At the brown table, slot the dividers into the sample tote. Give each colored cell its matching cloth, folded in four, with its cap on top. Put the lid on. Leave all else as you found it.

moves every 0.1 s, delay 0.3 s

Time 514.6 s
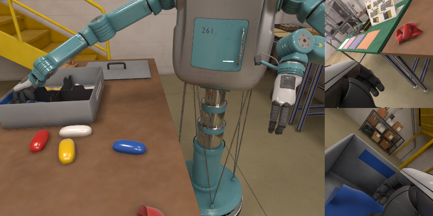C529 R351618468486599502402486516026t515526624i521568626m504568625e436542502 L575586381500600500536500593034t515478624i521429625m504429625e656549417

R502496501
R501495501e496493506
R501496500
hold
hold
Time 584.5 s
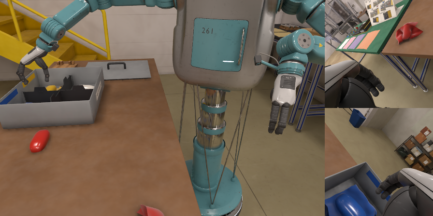C529 R369588470499600500406499467063t515508624i521586626m504586625e432512534 L576586381500600500536500593034t515478624i521429625m504429625e656549417

hold
R505499497500498500500t500505500i500496500m500495500
R512498494500496500500
R519496490500494500500i500495500
R525494487500492500500t500504500i500498500
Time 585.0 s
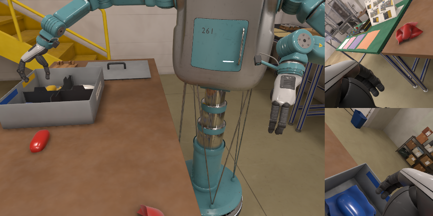C529 R370586471500600500406500466062t515508624i521586626m504586626e432512535 L575586381500600500536500593034t515478624i521429625m504429625e656549417

R532492483500490500500t500501500i500498500
R538491480500488500500
R541491478500487499500e502502505 Le500499500
R541491478500487499500
R541491478500487499500
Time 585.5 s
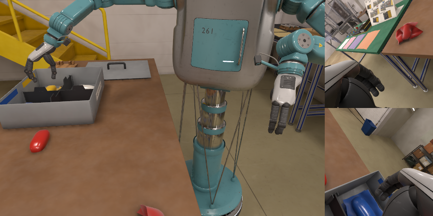C529 R382583464499600500412499453052t516514624i521580626m504581626e433511538 L575586381500600500536500593034t515478624i521429625m504429625e656549417

R541493479500487500500
R542495478500487500500
R542496478500487499500
R542497479500487499500
R542498479500487499500
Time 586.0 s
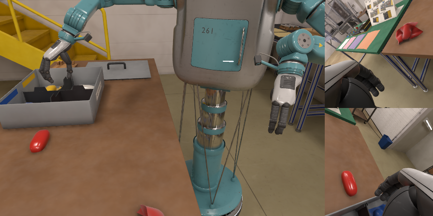C529 R404578452499600500425499434052t516514624i521580626m504581626e433511539 L575586381500600500536500593034t515478624i521429625m504429625e656549417

R542498478500487500500
R541497479500488500500
R536497481500489499500
R530498485500491499500
R523499489500493500500
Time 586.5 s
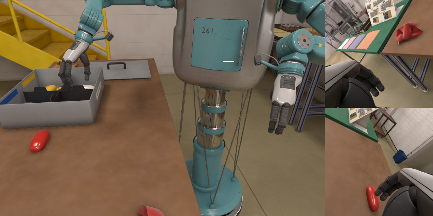C529 R426577441499600500443500418052t516514624i521580626m504581626e431511533 L575586381500600500536500593034t515478624i521429625m504429625e656549417

R516499492500495500500
R509499495
hold
hold
hold
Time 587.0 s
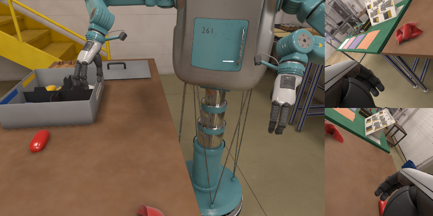C529 R438576434500600500454500411052t516514624i521580626m504581626e429512525 L575586381500600500536500593034t515478624i521429625m504429625e656549417

R500501500500499500500
R502501497500498501500
R506501493501496503500
R511501487502493505500
R517502482503490506500
R525504478502489506500e498511471
R532505475501487505500e501520467
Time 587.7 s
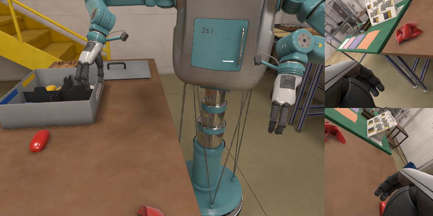C529 R440576432498600500457500410052t516514624i521580626m504581626e429512523 L575586381500600500536500593034t515478624i521429625m504429625e656549417

R538507474501487504500e503525465
R543508474500487503500e507531464
R546509477499489501500e511538468
R546509481499491498500e515542473
R543508485499494496500e519544479
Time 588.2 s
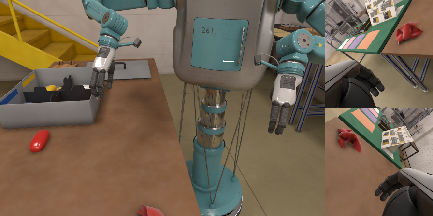C529 R453578421488599503477500403052t516514624i521580626m504581626e428519507 L575586381500600500536500593034t515478624i521429625m504429625e656549417

R538508489499496495500e521543485
R532508493499498494500e522540491
R525508496500500494500e521536495
R517506498500501495500e519529498
R511505499500501496500e514521500
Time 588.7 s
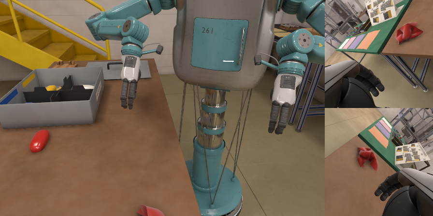C529 R476583411492600500491499400052t516514624i521580626m504581626e437541493 L575586381500600500536500593034t515478624i521429625m504429625e656548417

R507503500500501498500e509512500
Re504506500
hold
hold
R500500500
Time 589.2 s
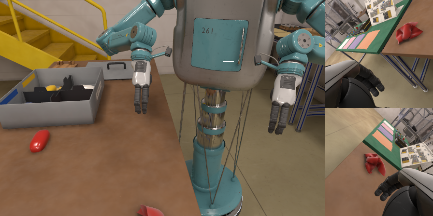C529 R485586410500600500490500401052t516514624i521580626m504581626e445554492 L575586381500600500536500593034t515478624i521429625m504429625e656549417

hold
B500501499
B502505495
B505511489
B507517482
B510524475
B513530469
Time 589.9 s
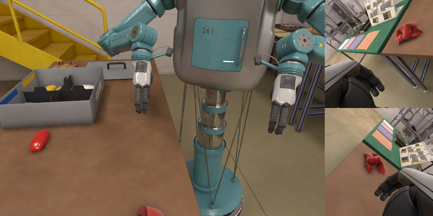C529 R485586410500600500489500401052t516514624i521580626m504581626e446555492 L575586380500600500537500593034t515478624i521429625m504429625e656549416

B515536464
B517541458
B520545453
B523549448
B524553444
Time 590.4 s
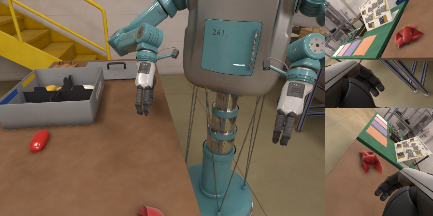C529 R488586407500600500478500403052t516514624i521580626m504581626e457555493 L574586367500600500547500588034t515478624i521429625m504429625e658549396

B526557441
B527560438
B529562435
B530563433
B530564432
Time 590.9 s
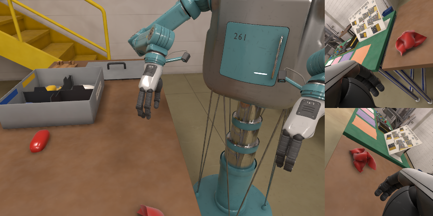C529 R491586401500600500458500409052t516514624i521580626m504581626e478555492 L567586345500600500564500577034t515478624i521429625m504429625e656549356

B530565432
B530565432
B530564433
B529562434
B528560436
